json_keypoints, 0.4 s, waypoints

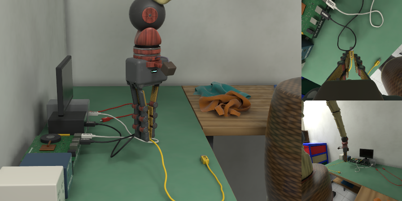R 341 389 94, 0 0 -100, -13 -99 0, 14. Base. Camera -336 1111 432, 65 -71 -26, -74 -68 0
{"arm": {"points": [340.5, 388.3, 214.1, 343.4, 405.2, 94.2, 338.8, 371.8, 94.1]}, "base": [0.0, 0.0, 0.000]}

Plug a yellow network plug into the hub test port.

{"arm": {"points": [329.1, 490.6, 212.2, 323.2, 499.4, 92.3, 334.6, 482.9, 92.2]}}
